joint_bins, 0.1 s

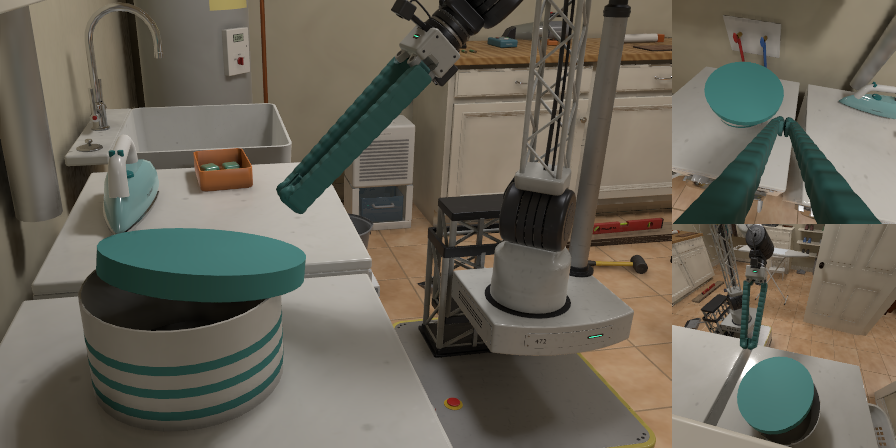R joints 41 -2 117 -49 41 -104, 471 -620 166, 6 -70 -71, -100 -8 0, 0. Torso joints 153. Camera 1401 -727 501, -91 16 -38, 18 98 0

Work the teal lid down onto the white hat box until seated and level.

128 129 129 127 127 130 1 128
